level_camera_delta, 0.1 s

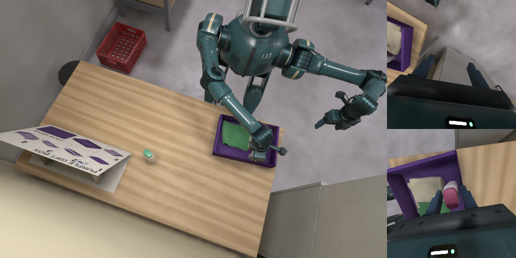R 347 973 247, 26 96 -6, -22 0 -98, 44. L 630 889 351, 0 100 -1, 100 0 -5, 80. Base. Camera 1883, 5 94 35, 100 -5 0

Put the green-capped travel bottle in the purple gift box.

R500500500500500500508 L500500500 B500500500
